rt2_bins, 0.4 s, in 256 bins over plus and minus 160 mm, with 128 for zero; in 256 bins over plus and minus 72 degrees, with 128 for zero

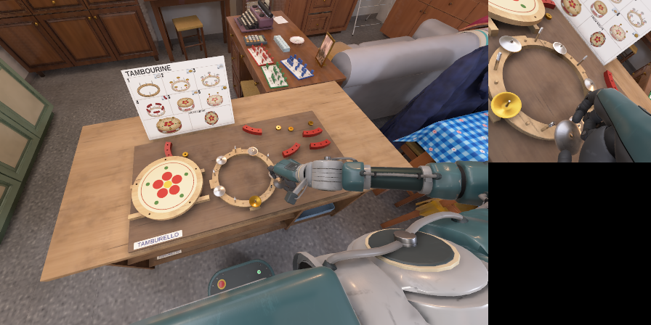R 361 -221 90, 0 0 -100, 92 40 0, 24, tips 16 19 107, 16 74 108, 7 44 67, -9 41 61, -21 40 55. Base. Camera 118 -24 680, 52 -14 -84, -27 -96 0

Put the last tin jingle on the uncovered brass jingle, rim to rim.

0 114 190 107 128 128 130 230 128 128 128 128 128 128 128 128 128 128 128 128 128 128 128 128 128 128
